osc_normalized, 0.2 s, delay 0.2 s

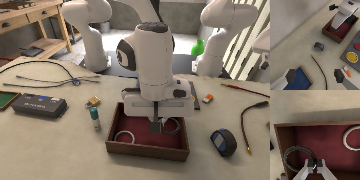R 602 23 76, 15 15 -98, -6 -99 -16, 7. L 539 334 248, 50 -47 -73, -77 -63 -13, 80. Camera 903 -24 444, -77 -7 -63, -10 100 1

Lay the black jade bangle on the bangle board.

[-0.279, -0.078, 0.027, 0.032, -0.037, 0.021, 0.89, 0.000, -0.001, 0.000, 0.000, 0.000, 0.000, -1.00]
